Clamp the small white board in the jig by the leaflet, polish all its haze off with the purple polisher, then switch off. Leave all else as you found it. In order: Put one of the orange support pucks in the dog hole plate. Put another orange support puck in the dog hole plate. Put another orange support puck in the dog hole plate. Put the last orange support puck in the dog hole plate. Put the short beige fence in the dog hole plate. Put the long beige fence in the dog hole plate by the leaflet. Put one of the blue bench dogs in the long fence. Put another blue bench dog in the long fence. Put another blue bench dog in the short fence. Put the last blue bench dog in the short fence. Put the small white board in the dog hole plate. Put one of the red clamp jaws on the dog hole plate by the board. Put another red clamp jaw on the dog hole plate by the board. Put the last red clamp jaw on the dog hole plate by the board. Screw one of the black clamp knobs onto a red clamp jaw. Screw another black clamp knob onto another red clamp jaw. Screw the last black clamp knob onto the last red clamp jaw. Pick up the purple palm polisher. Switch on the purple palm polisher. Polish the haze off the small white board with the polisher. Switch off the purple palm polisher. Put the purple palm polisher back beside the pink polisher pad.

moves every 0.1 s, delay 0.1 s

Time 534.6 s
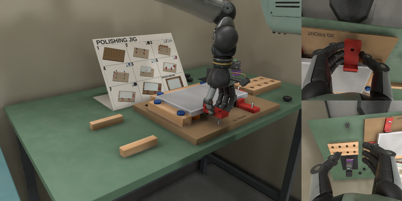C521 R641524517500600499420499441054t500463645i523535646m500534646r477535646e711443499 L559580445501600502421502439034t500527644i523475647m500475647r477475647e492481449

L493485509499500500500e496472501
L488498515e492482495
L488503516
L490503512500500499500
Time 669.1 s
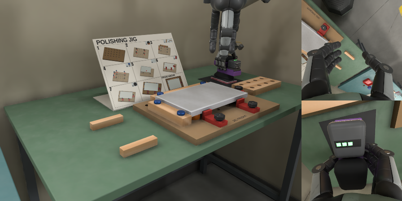C521 R607580584500600500414500449046t500467645i523532646m500530647r477530647e671469585 L545524399500600500478500402053t500537645i523465646m500465646r477465646e569443330

R496488491500496500500 L495502504500518500500t500504500i500497500m500496500r500496500
R488477481500492500500 L487504509500537500500t500507500i500493500m500492500r500493500
R478474470501487500500i500486497 L484505510500543500500t500510500i500490500m500489500r500490500e489490516
R473475462501484500500 L484506510500544500500t500512500i500488500m500488500r500488500
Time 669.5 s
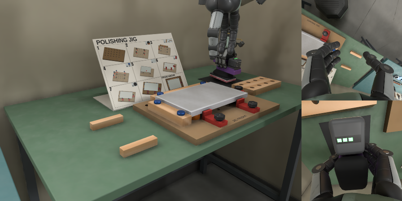C521 R602573577500600500420500440046t500467645i523529646m500530647r477530647e668467585 L541525402500600500439500421065t500542645i523459646m500459646r477460646e566440334

R471477460500483500500 L484506509500544500500t500513500i500488500m500488500r500488500
R472479459500483500500 L485505509501544500500t500513500i500488500m500488500r500488500
R473480459500483499500 L485505510501544500500t500513500i500488500m500488500r500488500e490494516
R472480458500482500500 L485505510501544501500t500512500i500488500m500488500r500488500e491492518
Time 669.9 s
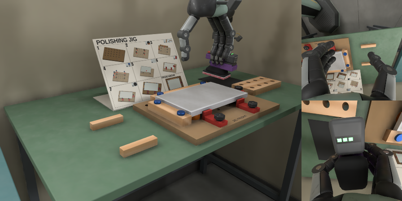C521 R588564558500600501441501420046t500467645i523529646m500530647r477530647e653464583 L533528408501600500402501483096t500557645i523443647m500443647r477444647e562438341

R472480460500483500500 L486505510500544501500t500514500i500488500m500488500r500488500e491492518
R473480460500483500500 L486505510500544501500t500514500i500489500m500489500r500489500
R473480459499483500500e460482481 L485505510500544500500t500512500i500488500m500489500r500489500
R473481459500483500500e458477476 L485505510501544500500t500506501i500493500
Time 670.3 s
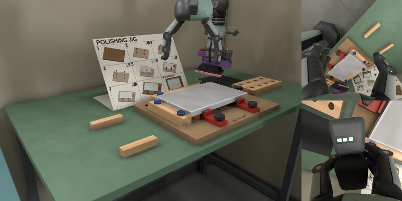C521 R576557541500600500463500407046t500467645i523529646m500530647r477530647e636458577 L526531412501600500411501546126t500572645i523428647m500428647r477429647e558435348

R473482458500483500500e459482474 L485504510501544500500t500505500i500496500m500496500r500495500
R475485456500482500500e461488473 L485504510500544501500i500499500e489503518
R478489455500482500500e463493472 L485505511500544501500e489506518
R480493453500482500500e464495470 L486505511500544500500e491501519
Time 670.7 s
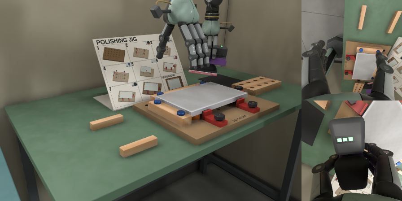C521 R564552522500600501489501401046t500467645i523529646m500530647r477530647e620452565 L519533417501600500459501591126t500575645i523426646m500426647r477426647e554435356

R483497452499483500500e465498468 L486504511501543500500e491504517
R485501451499483500500e467500466 L485504511501544500500e490506518
R487504450500483500500e468503464 L485505511500545500500e490506519
R488504450500483500500e470504462 L486505511500544501500e490507519
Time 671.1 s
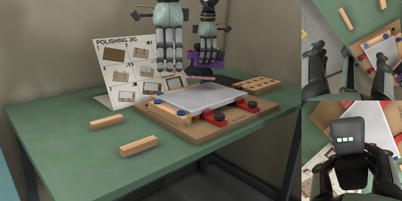C521 R558554503500600500512500401046t500467645i523529646m500530647r477530647e606452551 L512535421501600500515500599126t500576645i523426646m500426647r477426647e550437363

R488504451500482500500e472504461 L487504511500541501500e492505519
R488504451500482501500e475504459 L488503510500538500500e494501520
R488504452500483501500e477505457 L491502508500532500500e496498518
R489505452499484500500e479506455 L493502507500525501500
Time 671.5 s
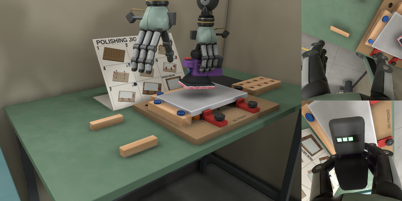C521 R552557481500600500538500408046t500467645i523529646m500530647r477530647e594454533 L506537426501600499566500575126t500576645i523426646m500426647r477426647e548437370

R490504456499485500500e483506457 L495501505500518501500
R491503461500486500500e487505461 L497501504500514500500
R493501469500489501500e491503468 L499500502500507500500
R495501477500492501500 L503500503
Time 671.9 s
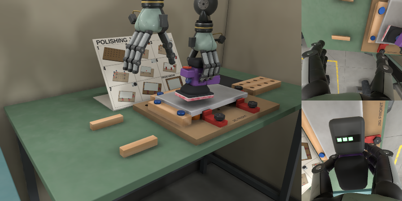C521 R547559464500600500556500417046t500467645i523529646m500530647r477530647e589455517 L504538427500600499580500560126t500576645i523426646m500426647r477426647e547437373

R498504488 L513504509
R501507497500499500500e497512495 L522510516e495511503
R502506502e498512499 L524514518e493517503
R502505502e499507499 L521515516500500500500
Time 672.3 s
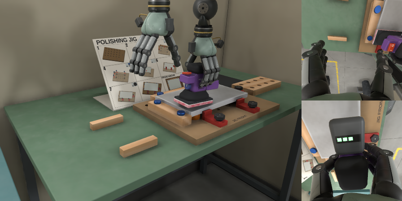C521 R546563461500600500559500419046t500467645i523529646m500530647r477530647e587459514 L511543433500600500580500560126t500576645i523426646m500426647r477426647e546440374

R501503501e499504497 L517512511
R502502500e499503496 L513508508
Re499503497 L509505505
R503501501i500488498m500478493 L505501503
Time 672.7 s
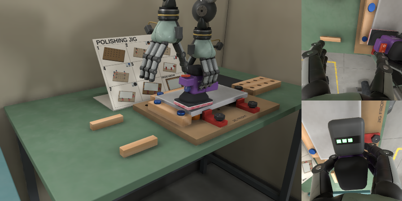C521 R546564460500600500559500419046t500466645i523529646m500530647r477530647e587460513 L516547436500600500580500560126t500576645i523426646m500426647r477426647e545443375

hold
hold
L502499500
hold
hold
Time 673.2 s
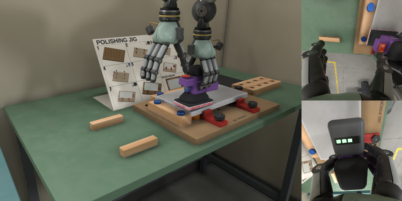C521 R546564461501600500559500419046t500466645i523529646m500529647r477530647e587460513 L517547436500600500580500560126t500576645i523426646m500426647r477426647e545442375

hold
L502498502
hold
hold
hold
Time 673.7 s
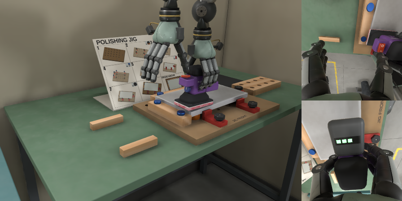C521 R546564461501600500559499419046t500466645i523529646m500529647r477530647e587460513 L517547437500600500580500560126t500576645i523426646m500426647r477426647e545442376

L502499501
L503500503
L504501504
L504502504
L504502504500501500500
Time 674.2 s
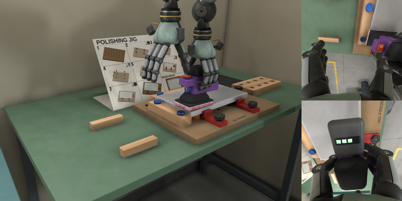C521 R546564461501600500559499419046t500466645i523529646m500529647r477530647e587460513 L517548438500600500580500560126t500576645i523426646m500426647r477426647e544443376

L505502504
L505502504
L504502504
L503502504501500501500
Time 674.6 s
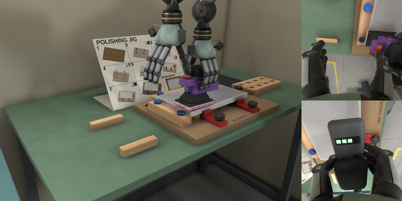C521 R546564461501600500559499419046t500466645i523529646m500529647r477530647e587460513 L519549439500600500581500559126t500576645i523426646m500426647r477426647e544444378

L503502503
L503503502
L502504501
L502505501
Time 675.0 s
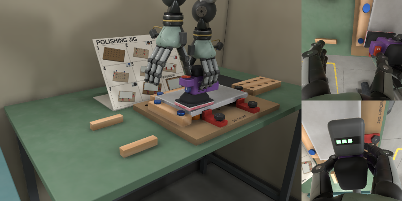C521 R546564461501600500559499419046t500466645i523529646m500529647r477530647e587460513 L519551440500600501581500559126t500576645i523426646m500426647r477426647e544445378

L502505500
L502505501
Rt500530490i500489499 L502505501
L502506501
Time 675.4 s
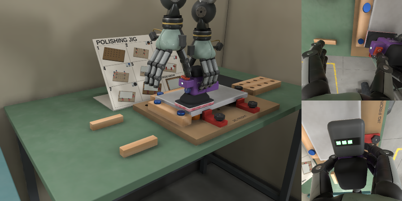C521 R546564461501600500559499419046t500466645i523529646m500529647r477529647e587460513 L519553440500600501581499559126t500576645i523426646m500426647r477426647e543446378

R502497501500500500500 L502498501
hold
hold
L502500500499500501500
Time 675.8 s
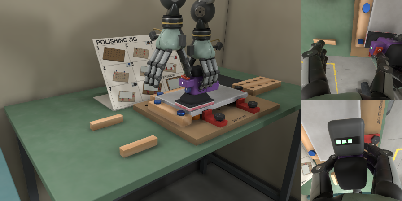C521 R546564461503600500559499419046t500466645i523529646m500529647r477529647e587460513 L519552440500600501581499559126t500577645i523426646m500426647r477426647e543446378

Lt500498500
hold
L502496500
L502489501t500498501
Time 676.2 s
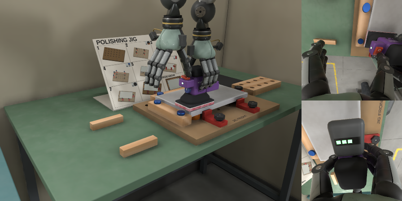C521 R546564461503600500559499419046t500466645i523529646m500529647r477529647e587460513 L519552440500600501581499559126t500576644i523426646m500426647r477426647e543445378

L498482499t500499501
L492477494t500500501
L486476488t500501500
L480480483
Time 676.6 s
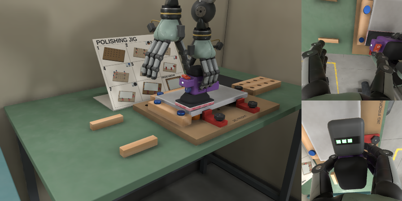C521 R546564461502600500559499419046t500466645i523529646m500529647r477529647e587460513 L515543438500600501581500559126t500575645i523426646m500426647r477426647e545441375

L480485484
L484490488
L492494493
L498497498
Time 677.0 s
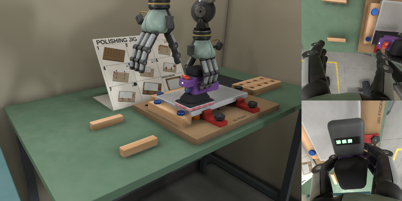C521 R546564461502600500559499419046t500466645i523529646m500529647r477529647e587460513 L508539432500600501581500559126t500576645i523426646m500426647r477426647e546439373

hold
hold
hold
L502500500
hold
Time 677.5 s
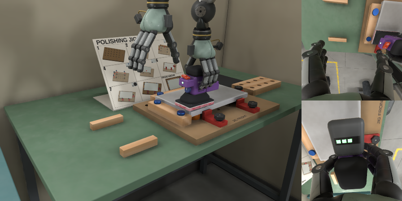C521 R546564461502600500559499419046t500466645i523529646m500529647r477529647e587460513 L508539432500600501581500559126t500576645i523426646m500426647r477426647e546439373

L502500500
L503500500
hold
hold
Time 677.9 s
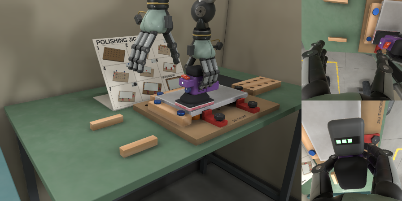C521 R546564461502600500559499419046t500466645i523528646m500529647r477529647e587460513 L508539432500600501581500559126t500576645i523426646m500426647r477426647e546440373

hold
R501499499
R499501495
R499501494
R500501496 L501499500
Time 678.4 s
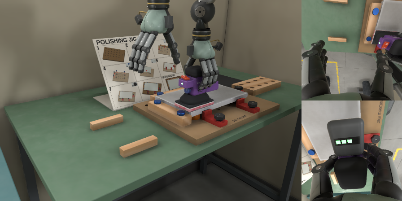C521 R545564460502600500559499419046t500466645i523528646m500529647r477529647e587461511 L508539432500600501581500559126t500576645i523426646m500426647r477426647e546440373

R501502498
hold
R501502499
R501503499
R502503499
R504502501i500491499
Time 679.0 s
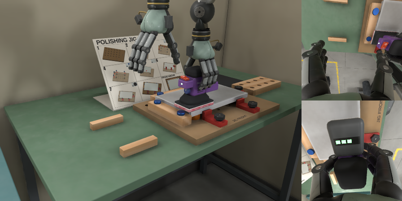C521 R545564460502600500559499419046t500466645i523528646m500529647r477529647e587461511 L508539432500600501581500559126t500576645i523426646m500426647r477426647e546440373

R507502503
R512503507
R517503511
R521502514
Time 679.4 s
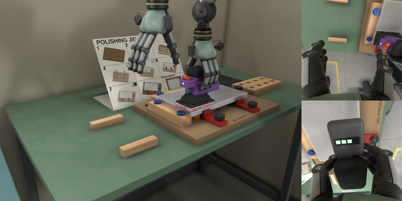C521 R549564462502600500559499419046t500466645i523528646m500529647r477529647e587460516 L508539431500600501581500559126t500576645i523426646m500426647r477426647e546440373

R522502516
R523503517
R522503517
R522503517
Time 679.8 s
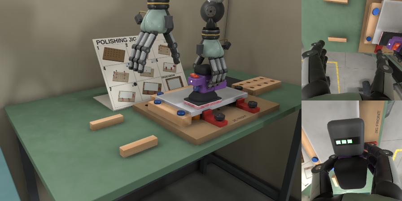C521 R557564468502600500558499419046t500466645i523529646m500529647r477529647e590460524 L508539432500600501581500559126t500576645i523426646m500426647r477426647e546440373

R523503517
R524503517
R523503517
R523503517
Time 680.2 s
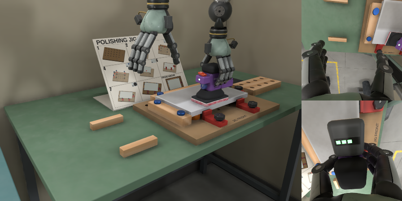C521 R564564473502600499558498419046t500466645i523529646m500529647r477529647e593460533 L508539432500600501581500559126t500576645i523426646m500426647r477426647e546440373

R523503517
R523503517
R523503517
R524503517
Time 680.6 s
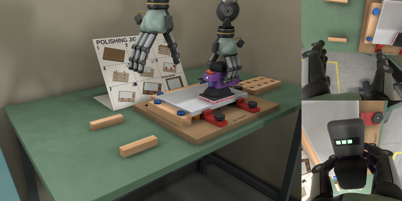C521 R572564479502600499558498419046t500466645i523529646m500529647r477529647e597459540 L508539432500600501581500559126t500576645i523426646m500426647r477426647e546440373

R524503517501499501500
R523503517
R523503518
R522503517
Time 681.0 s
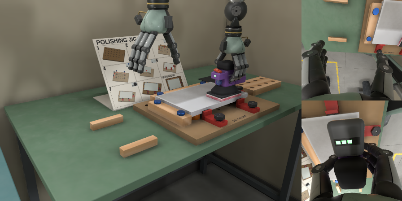C521 R581564485502600500559499419046t500466645i523529646m500529647r477529647e602459548 L508539432500600501581500559126t500576645i523426646m500426647r477426647e546440373

R521503515
R518503513
R515503511
R511502508
